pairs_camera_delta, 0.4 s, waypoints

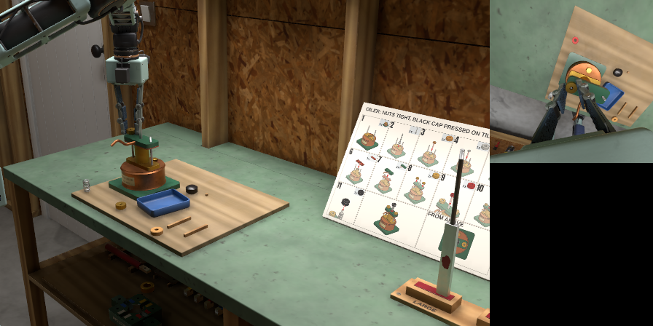R -305 -99 1577, -1 94 35, 99 5 -12, 25. Base. Camera 650, 0 -93 -36

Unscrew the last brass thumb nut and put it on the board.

position x=+2 y=-4 z=+0 rotation rx=+0.5 ry=+0.5 rz=+0.1 grip=+15 | base forward=+0 left=+0 turn_left=+0.0
